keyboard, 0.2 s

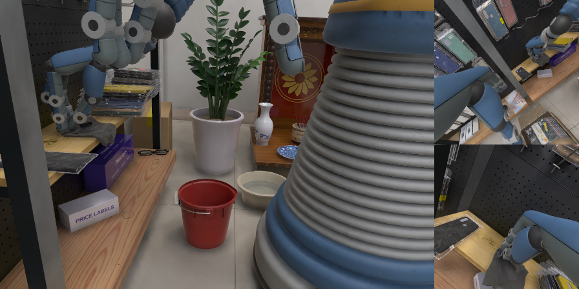R -337 225 713, -25 97 -3, -96 -25 -11, 0, tips 25 65 198, 37 85 201, 7 82 198, -22 80 194. L -11 25 362, 0 100 0, 99 0 -16, 154, tips 26 17 196, 37 -167 198, 7 -168 200, -22 -169 194. Camera 712, 2 35 94, 100 -4 0

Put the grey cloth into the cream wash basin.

R> d3 s6 l1
